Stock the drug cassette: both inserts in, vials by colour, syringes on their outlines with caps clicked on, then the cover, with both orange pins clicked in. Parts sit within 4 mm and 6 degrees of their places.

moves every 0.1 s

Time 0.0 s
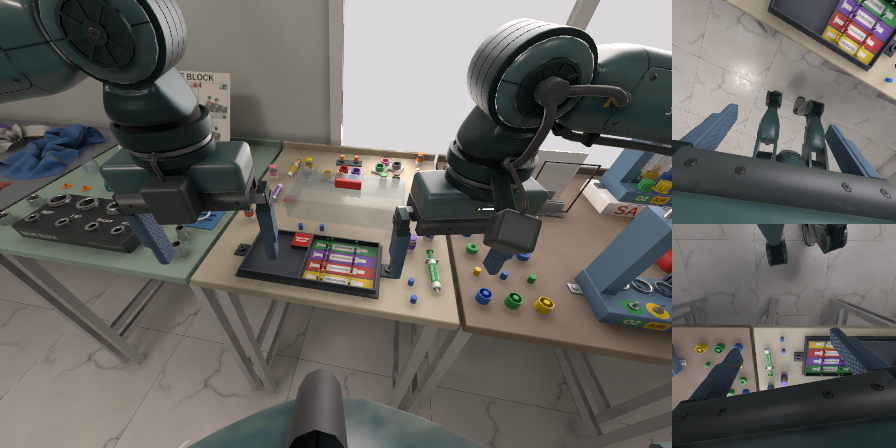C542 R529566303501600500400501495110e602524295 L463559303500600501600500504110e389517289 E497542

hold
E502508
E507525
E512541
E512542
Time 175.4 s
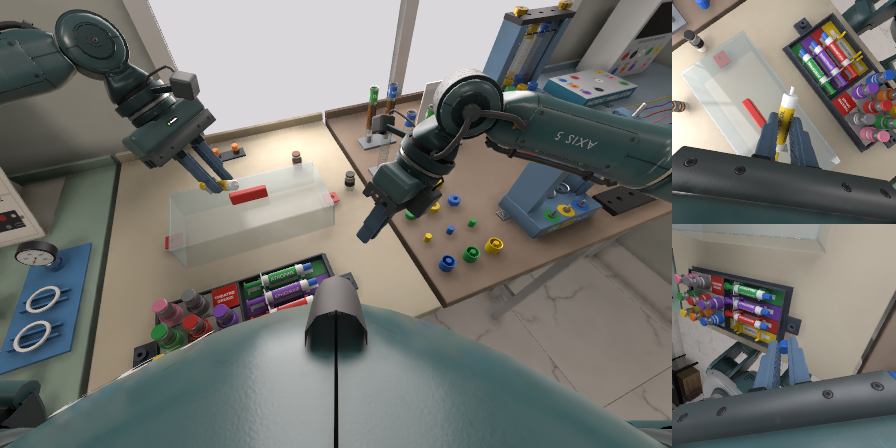C552 R507583312455588483566545560011e601548297 L453578331547587487458509410015e376530283 E500552

R489469514485537515500 L562485474492477486500e498501498
R490470514485537515500 L562486475492476485500e500500500
R489474513486534513500 L560492475492477485500e504499504
R488481511488528511500 L554503477492479487500e505502507
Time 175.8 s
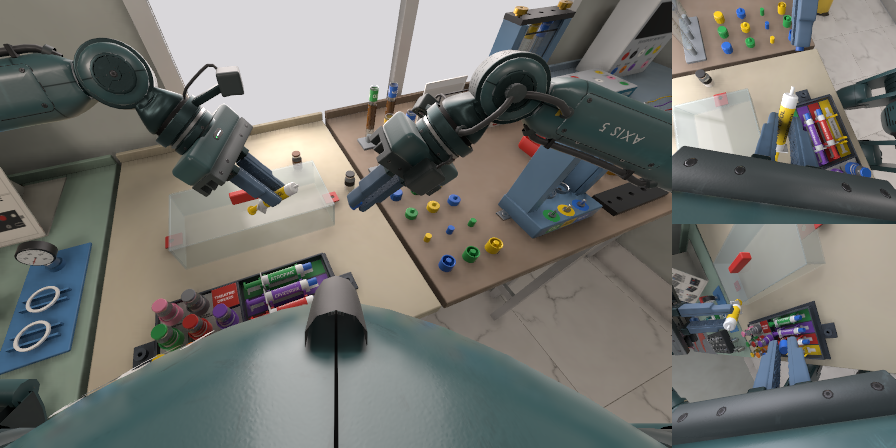C552 R502571318433574496573567511011e606548292 L478573320566575496490503401015e376529284 E500552

R486494508493517507500 L536525486495486491500e505511508
R486506503497507503500 L518542494498494495500e505517508
R490508500499502501500 L512533498499498498500
L513510500
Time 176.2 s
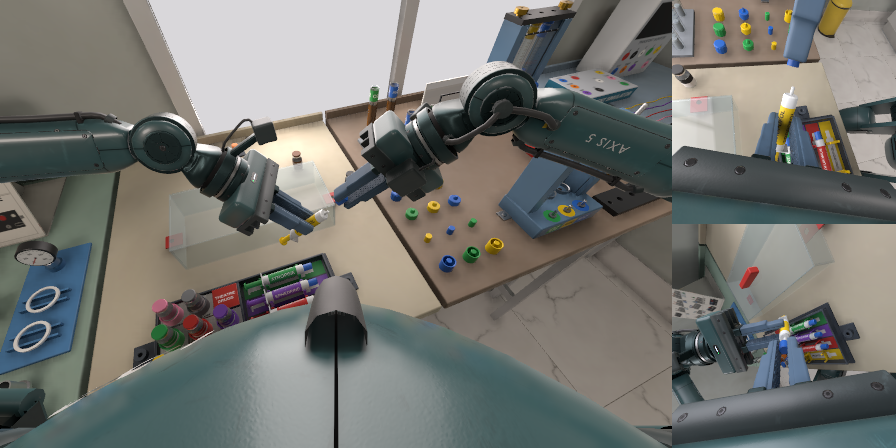C552 R498572319429571500571571500011e606549293 L487585317571570499500499400015e379534287 E500552

L510499500
hold
hold
hold
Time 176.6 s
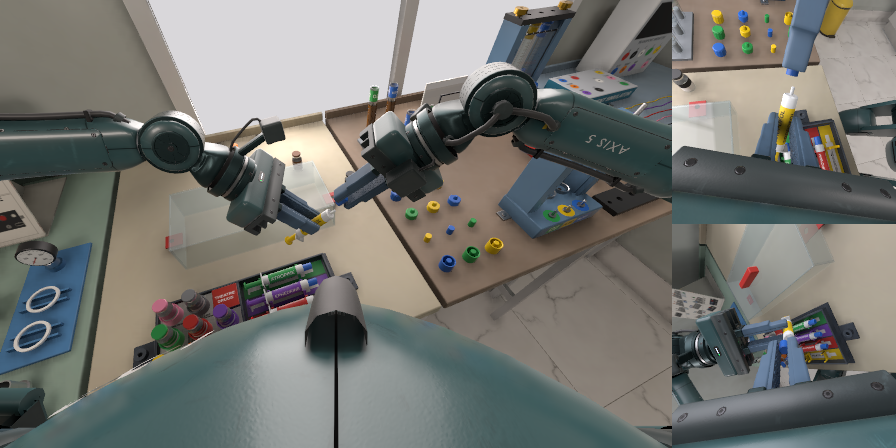C552 R498572319429571500571571500011e605549293 L489585317571571500500500400015e381534289 E500552

B500500501
B500500511
B500500528
B500500545
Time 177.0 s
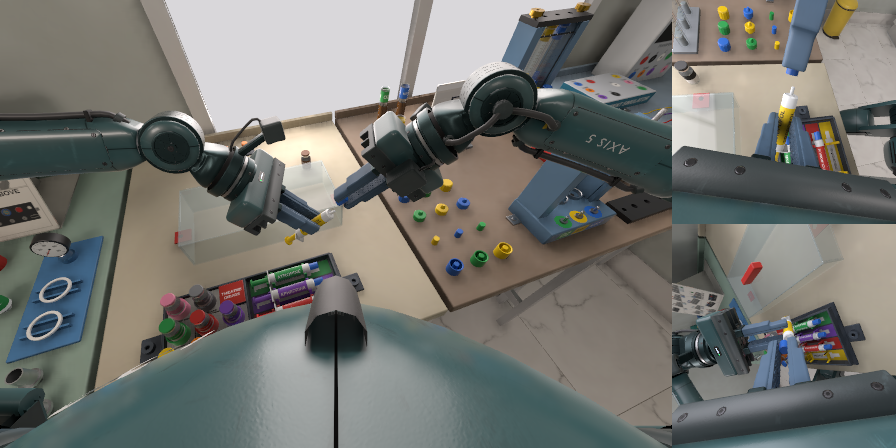C552 R498572319429570500570571500011e606549291 L489585317571571500500500400015e382534291 E500552

B500500557
B500500561
B500500556
B500500543
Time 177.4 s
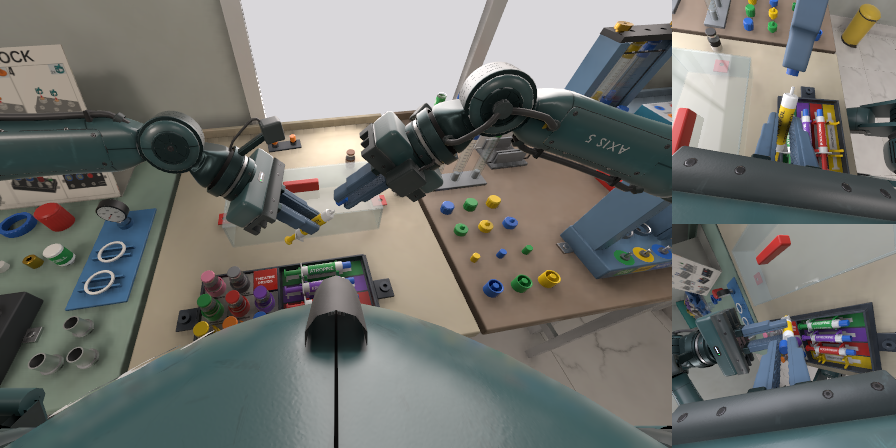C552 R498572319429571500571571500011e607549291 L489585317571571500500500400015e382534291 E500552

L501500500 B500500525
hold
hold
hold
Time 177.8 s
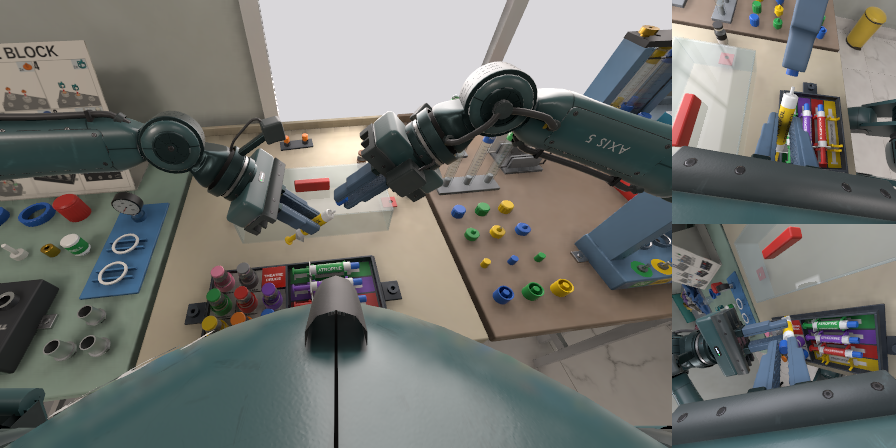C552 R498572319429571500571571500011e605549293 L489585317571571500500500400015e381534289 E500552

hold
hold
R499503498
R498506497
R497508496
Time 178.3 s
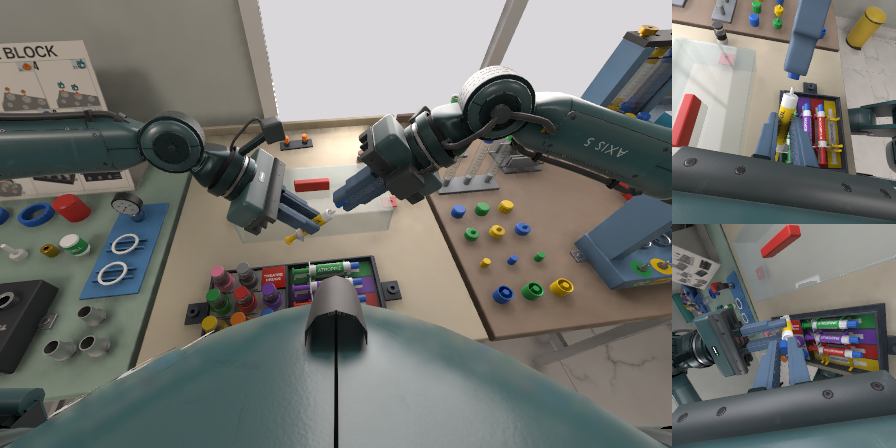C552 R497573319429571500571571500011e605550293 L489585317571571500500500400015e381534289 E500552

R497508496
R496507498
R496506499
R495505499
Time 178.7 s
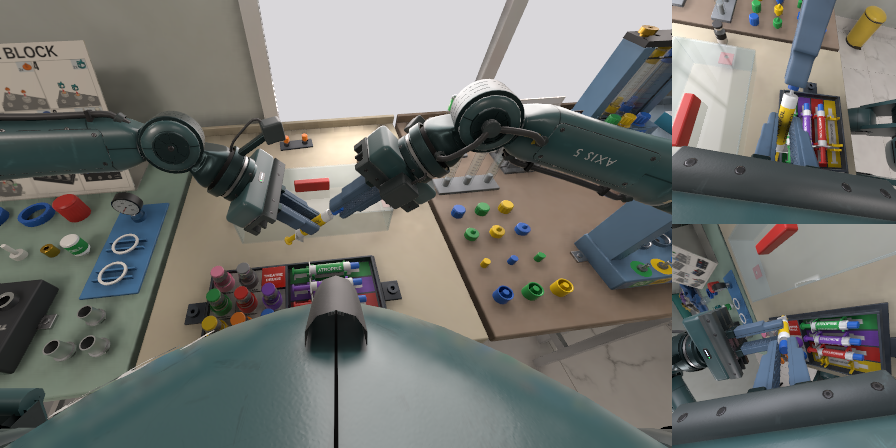C552 R496576318429571500571571500011e605551293 L489585317571571499499500400015e381534289 E500552

R496504499
R497502500
hold
hold
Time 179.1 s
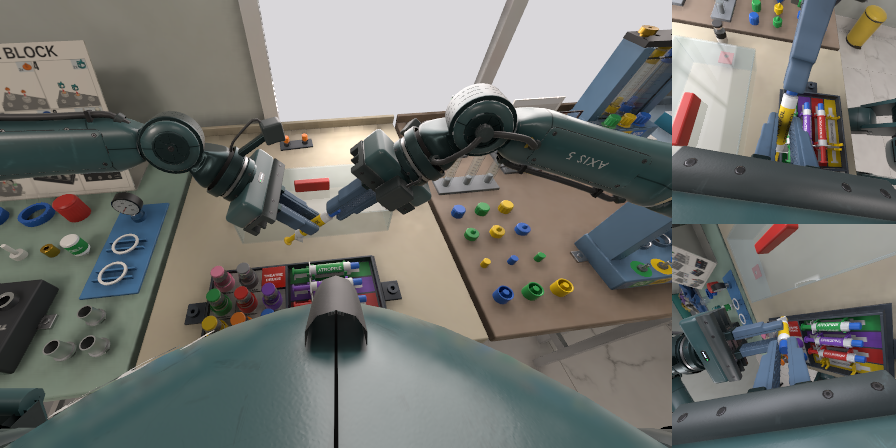C552 R495577318429571500571571500011e604552293 L488585317570571499499500400015e381534289 E500552

R499501499
R498502499
R495505499
R491509499
R489511499
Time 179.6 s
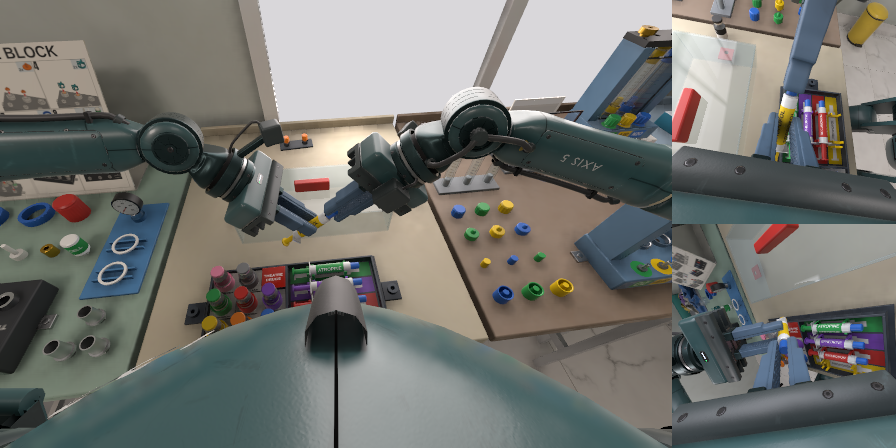C552 R494579318429571501571571500011e603552294 L487586317569572499500499400015e380534289 E500552

R488512498
R490510498
hold
hold
R497503498
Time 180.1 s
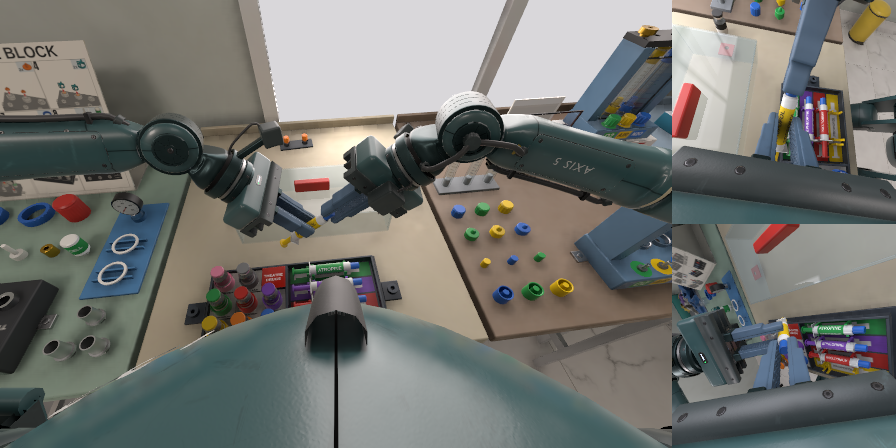C552 R493580318429571501571571500011e602553295 L487587317568573499500499400015e380534289 E500552

R502498498
R506495498
R507494499
R505496499
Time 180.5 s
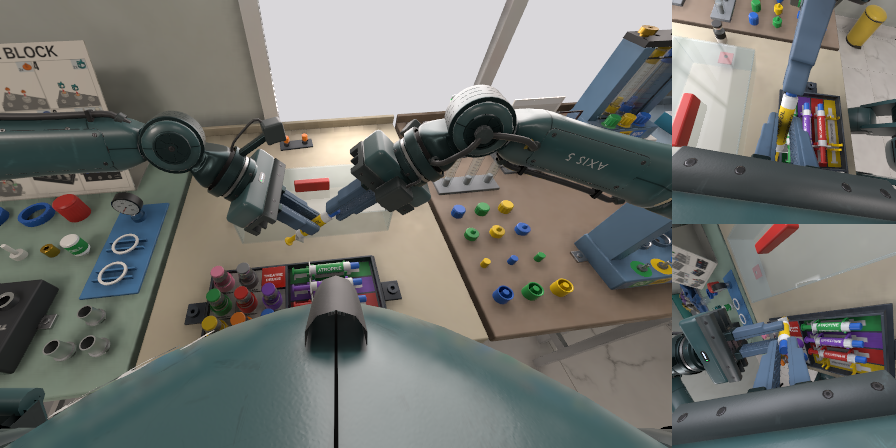C552 R495577318429570500570571500011e604552293 L489585317571571499499500400015e381534290 E500552

hold
hold
R500500500500500500500
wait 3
R500500500
hold
hold
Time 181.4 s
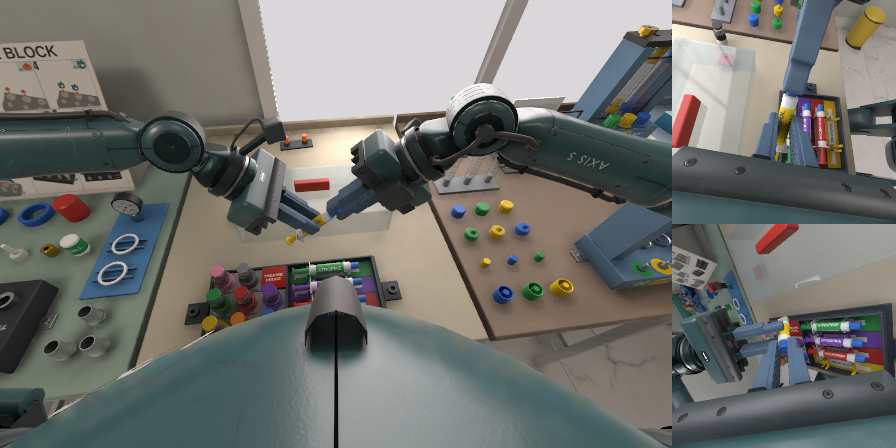C552 R495577318429570501570571500011e604552293 L489585317571571499499500400015e381534290 E500552

hold
R501500500500500500511
R501499499
R502498499
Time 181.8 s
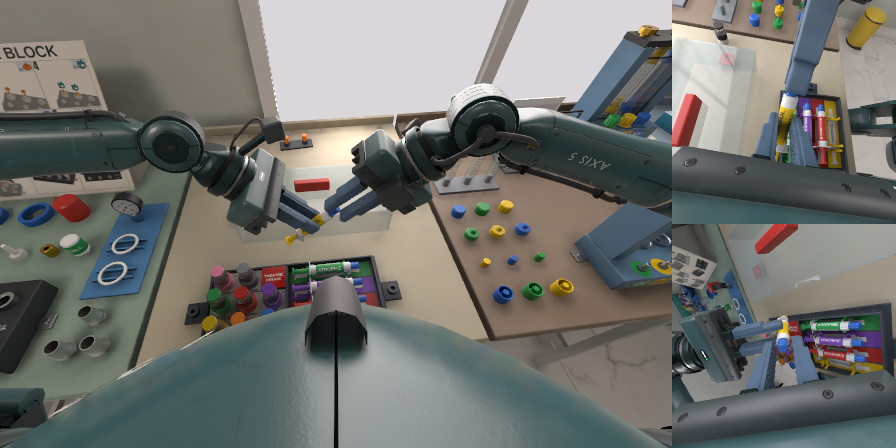C552 R495577318429570501570571500022e604552293 L489585318571571500500500400015e381534289 E500552

R502498500
hold
hold
R502498500
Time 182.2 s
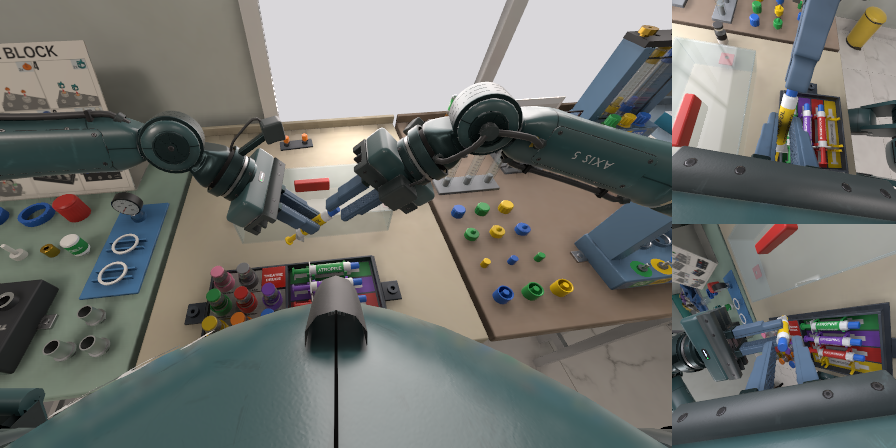C552 R496577318429570501570571500022e605551293 L489585317571571500500500400015e381534289 E500552

R509494499500500499500
R520490498500500496500
R538495495500499489500
R554504491500499482500 L501500499500500501500
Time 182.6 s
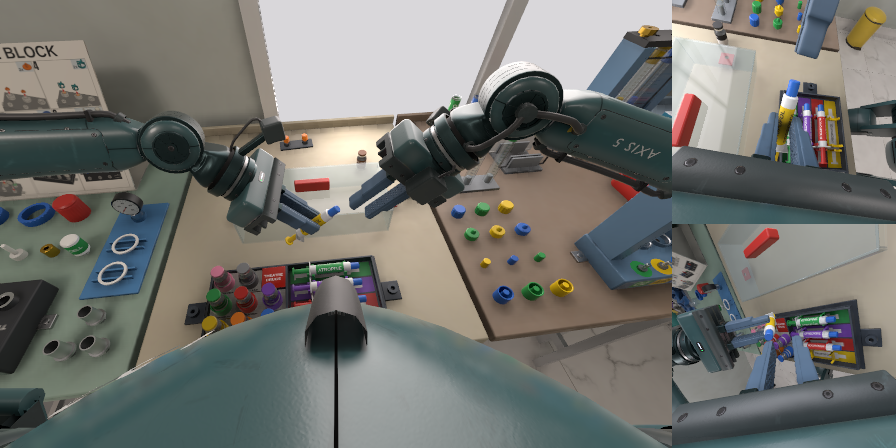C552 R504574316435576500576565501022e609548289 L489585317571571500500500400015e381534289 E500552

R563508489500500477500 L503503492499500505500
R568509487499500475500 L506507484498499511500
R569509487499499475500 L509511473497498520500
R569508487499499475500 L512514464496498527500
